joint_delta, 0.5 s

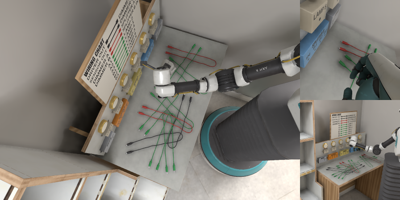R joints 37 11 65 -26 -112 122, 497 -430 902, 18 -9 -98, -69 -72 -7, 10, tips 18 29 107, 18 65 108, 6 44 74, -10 40 66, -21 39 60. Torso joints 384. Base. Camera 617 36 1985, -2 -29 -96, -97 25 -6

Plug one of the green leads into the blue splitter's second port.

R423524524478505650500t500500500i500500500m500500500r500500500l500500500 B500500500
